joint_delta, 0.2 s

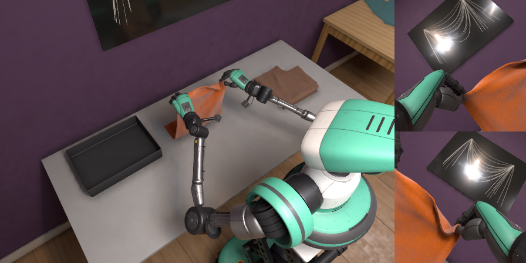R joints 36 30 -36 92 -7 -23 49, 676 -124 291, 76 21 -62, 60 15 79, 0, tips 16 40 125, 22 52 126, 3 46 125, -13 47 121, -27 49 109. L joints 35 29 -33 101 -10 -37 45, 660 131 326, 78 -8 -62, -61 13 -78, 0, tips 16 -38 124, 22 -51 126, 5 -52 127, -13 -47 122, -28 -49 110. Torso joints 349. Base. Camera -111 567 1279, 49 -34 -80, -57 -82 0

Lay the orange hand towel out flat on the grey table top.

R455522505535507508507500t506543473i497473486m502489493r500500500l500500500 L445512508545482487510500t505459476i495527485m499514491r500500500 B500500500
